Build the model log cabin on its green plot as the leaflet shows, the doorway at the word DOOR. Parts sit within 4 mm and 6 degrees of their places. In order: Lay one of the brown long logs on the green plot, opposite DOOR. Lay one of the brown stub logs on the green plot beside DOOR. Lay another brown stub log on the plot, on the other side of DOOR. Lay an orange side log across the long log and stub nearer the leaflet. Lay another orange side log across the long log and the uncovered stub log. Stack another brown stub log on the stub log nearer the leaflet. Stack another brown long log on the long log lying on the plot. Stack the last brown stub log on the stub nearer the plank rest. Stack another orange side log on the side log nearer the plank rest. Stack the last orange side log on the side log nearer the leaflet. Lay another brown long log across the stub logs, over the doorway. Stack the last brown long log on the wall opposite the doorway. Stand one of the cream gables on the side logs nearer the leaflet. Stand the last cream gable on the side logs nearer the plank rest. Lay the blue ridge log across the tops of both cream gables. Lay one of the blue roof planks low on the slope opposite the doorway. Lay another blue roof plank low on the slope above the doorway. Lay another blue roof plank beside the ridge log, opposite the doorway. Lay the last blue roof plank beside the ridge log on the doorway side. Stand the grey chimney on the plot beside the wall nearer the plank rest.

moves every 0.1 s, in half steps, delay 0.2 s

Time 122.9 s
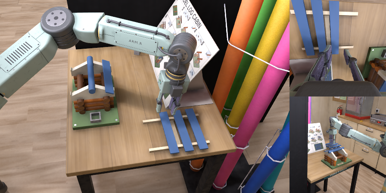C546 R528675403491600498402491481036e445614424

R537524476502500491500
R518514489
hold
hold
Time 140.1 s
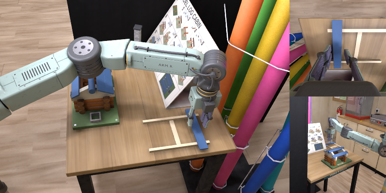C546 R553682396500600500402500481038e464626407

R502528501e500506502
R500528500
R500518500
hold
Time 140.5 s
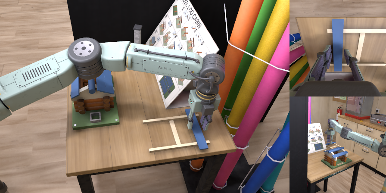C546 R553686397500600500402500481038e463628408

hold
hold
R500500500500498500462
hold
R500500500500500500500
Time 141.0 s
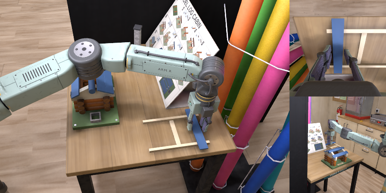C546 R553688397500600500402500481038e463628408

hold
hold
hold
hold
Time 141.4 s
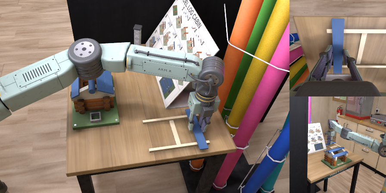C546 R553688397500600500402500481029e463628408

hold
R500488500
R498470500
R494442501500500498500
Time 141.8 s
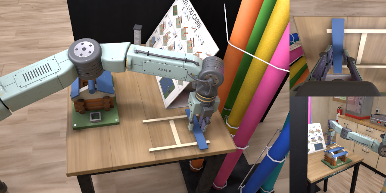C546 R553688397500600500402500481029e463628408

R489416505500500494500
R475404508500500494500e467446525
R458400513502500493500e451436537
R439414519502500491500e434444556
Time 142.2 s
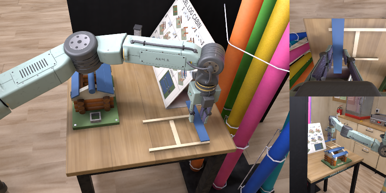C546 R552674397504600500402504481029e461623409

R423430523500500492500e418452566
R410448529500500492500e404464571
R402462529500500492500e401492574
R399476532502500491500e396506571
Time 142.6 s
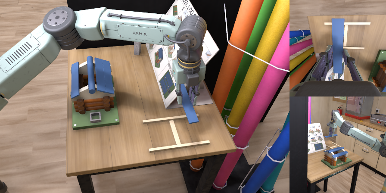C546 R538657401510599502402511481029e447611420

R397488534502500491500e390506565
R395492533502500491500e384500554
R395494533500500490500e379502545
R393496533500500490500
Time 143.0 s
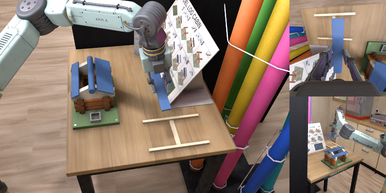C546 R519652407518598504403518481029e425609435

R393496533501500489500
R393496533502500491500e373520521
R395494533500500492500e375522511
R393494533500500492500e371530503
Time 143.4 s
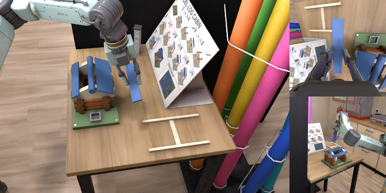C546 R493651414528596506406528482029e398611443

R393496533502500491500e371540495
R395498533502500491500e377546485
R393502535500500492500e376554475
R398508536500500494500e383560469
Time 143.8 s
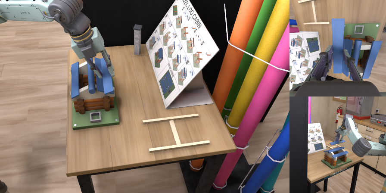C546 R471649421534594507408535482029e371617444

R406520536500500494500e396570464
R433530529501500496500e420562468
R468536520e456546482
R494530510500500500500e488522495
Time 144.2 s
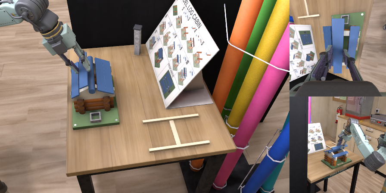C546 R450652428540591508410541482029e346630438

hold
hold
hold
R500500500
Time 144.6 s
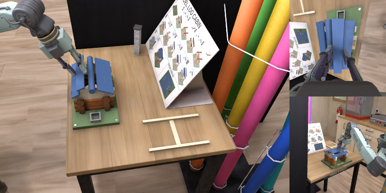C546 R448657430540591508410541483029e341636435

R502504501
R504512501501500498500
R506516500
R506516500
R504512501
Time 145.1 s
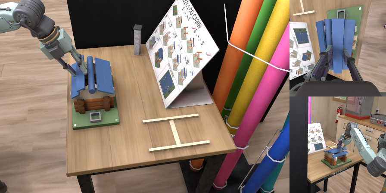C546 R448658430541591508411542483029e341637435

hold
R498502500
hold
R498500500500498500510
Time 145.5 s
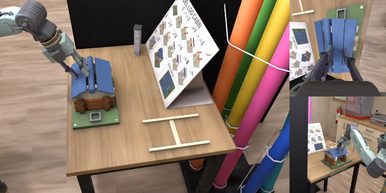C546 R449661430541591508411542483029e341639436

R500500500500498500505
R500500500500500500500
hold
hold
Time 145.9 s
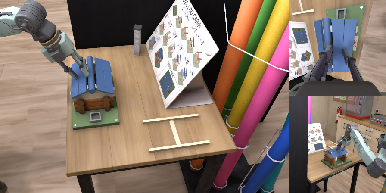C546 R449661430541591509411542482034e341639435

hold
R494486501
R493472506500502502500
R504464526503504503500
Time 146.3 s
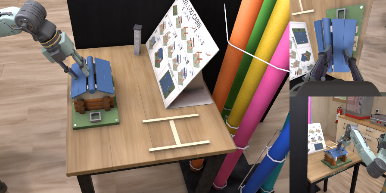C546 R449660430541591508411542482034e341639435

R524468548506506507500e533462516
R542476568507508511500e551456524
R553482580509510512500e563460528
R558488584511510512500e573466527
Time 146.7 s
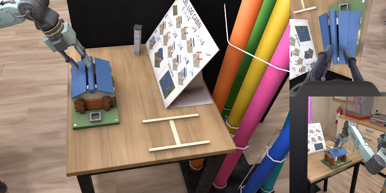C546 R451654437538592510409539486034e344634437

R560492584512512514500e574468525
R562496583512512516500e582470523
R563498585514514515500e585470518
R563498585514514515500e586472514
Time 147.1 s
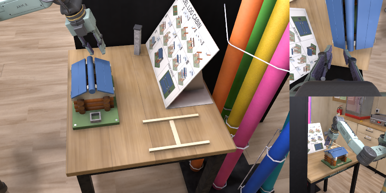C546 R463651455530595513405530497034e359626443

R561498586512514516500e591476510
R563498585512514516500e594476505
R563498585512514516500
R562498583512514516500
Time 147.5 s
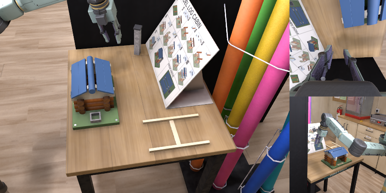C546 R476651473520597517402518509034e378621446

R562500583510512514500
R560502582509510512500
R555502579509510512506
R542506562508508508500
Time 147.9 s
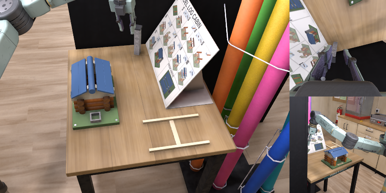C546 R489650491510597521402506519034e400618445

R531508542505504505500
R516506523
hold
hold
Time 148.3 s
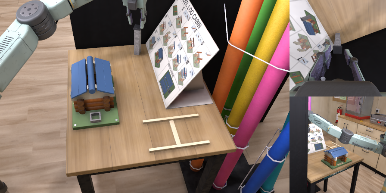C546 R497651502506597524403500523040e420617440

hold
R500502500
hold
hold
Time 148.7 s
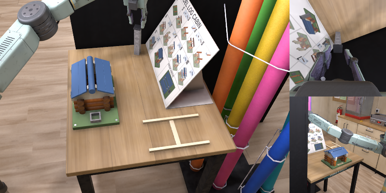C546 R497651503506597525403500523040e422618440

hold
R501520506500502500500
R502540510502504500500e492514508
R503544512
R502532508
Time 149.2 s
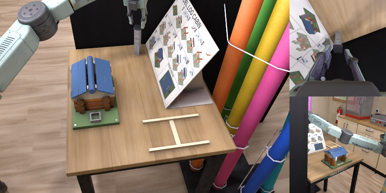C546 R498653503506597525403500524040e421618440

R501516504
hold
hold
hold
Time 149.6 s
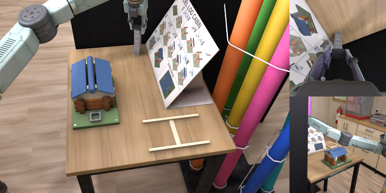C546 R498660505507596526403500525040e420621441

R500500500500500500460
hold
hold
hold
hold
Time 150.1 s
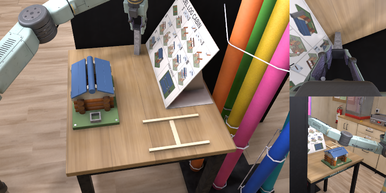C546 R498660505507596526403500525032e420621441

hold
hold
hold
R500488500
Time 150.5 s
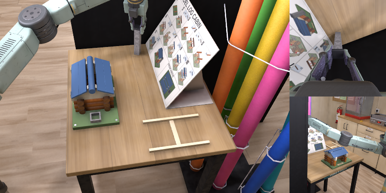C546 R498660505507596526403500525031e420621441

R500470498498502500500
R500450484498506500500
R501436456499514502500
R503440429499518502500e469466501
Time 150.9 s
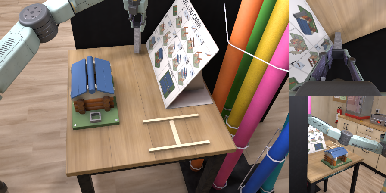C546 R498656504507597524403500526030e421620440

R503456406499522502500e454472507
R500476395497524503500e451484510
R501488390496526501500e457494511
R503496388496528501500e465498509
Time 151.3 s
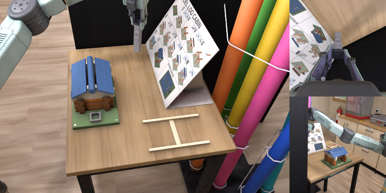C546 R499646491509597524407499537030e415614441

R503502390496528501500e475500506
R503504388496530501500e479500505
R503504390496530501500e489506505
R503504388496532501500e493506504
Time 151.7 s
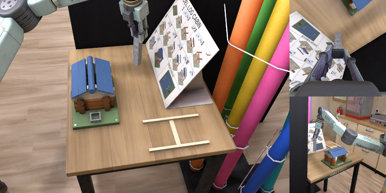C546 R499644465513597520418499557030e407613443

R502506386496534501500e499506502
R499504389498532500500e502506501
R494506386498532500500e504506501
R487504390498532499500e498502500
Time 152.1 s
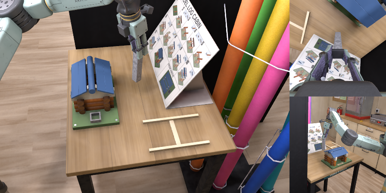C546 R500645441517597516433499575030e405614443

R477504390498532499500e494502501
R462504398500530498500e487508505
R446504406500528498500e475510508
R426504428498528499500e457510509
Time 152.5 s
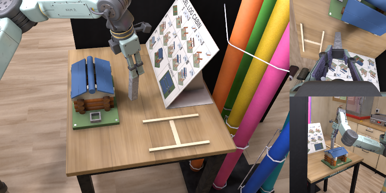C546 R497646421520597512450500587030e404614443

R407502451498526500500
R399504474500522500500
R398506488500520500500e412530510
R415510497500516500500e405510501
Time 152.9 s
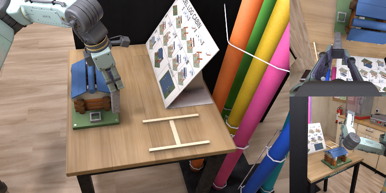C546 R480646404524597508470500595030e395617445

R442516500500512500500e424498494
R469516500e458502496
Re485504500
R498502500
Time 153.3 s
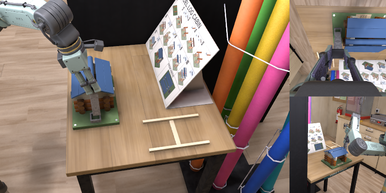C546 R464649403526596506480499598030e378620446

hold
hold
R500510500498500500500
R502518500498502499500
R502520500
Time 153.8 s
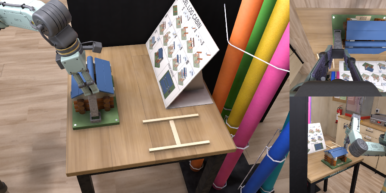C546 R464650403526597505480500598030e376620446

R500520500
R498518499
R500514500
R500508500e497494497
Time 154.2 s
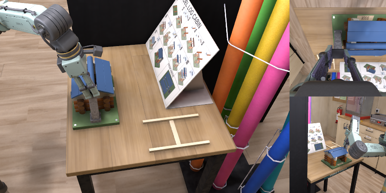C546 R464654403526596504481501598030e375624446

R500504500500500500510e497492497
R498502500500500500507e500498498
Re502502501
R500500500
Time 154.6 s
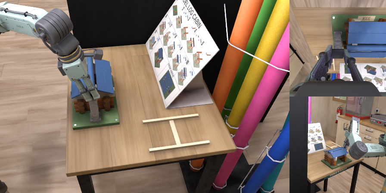C546 R464656403526596504481501598030e375624446

hold
hold
hold
hold
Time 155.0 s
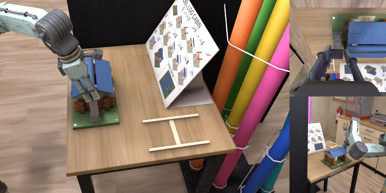C546 R464656403526596504481501598038e375624446

hold
hold
hold
R500486500
R500468500500500500532
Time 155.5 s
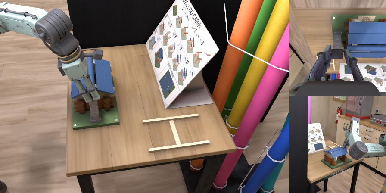C546 R464656403526596504481501598038e375624446

R501448496
R503438487e518458491
R508436465e530446488
R511442446e541438484
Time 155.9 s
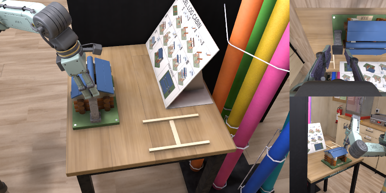C546 R464652403526596504481501598041e376621446

R513452437
R513462435
R510480450
R506494466
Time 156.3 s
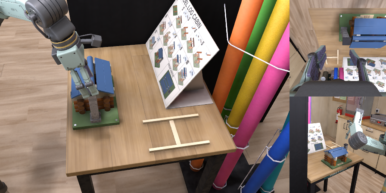C546 R466637393526596504481501598070e384609443

R502500483
hold
hold
hold
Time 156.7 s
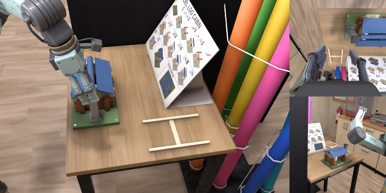C546 R467635385526596504481501598070e389605441

hold
hold
hold
hold
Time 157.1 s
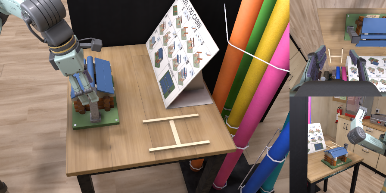C546 R467635385526596504481501598070e389605441

hold
hold
hold
hold
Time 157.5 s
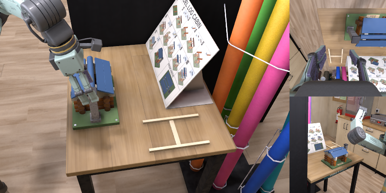C546 R467635385526596504481501598070e389605441

done
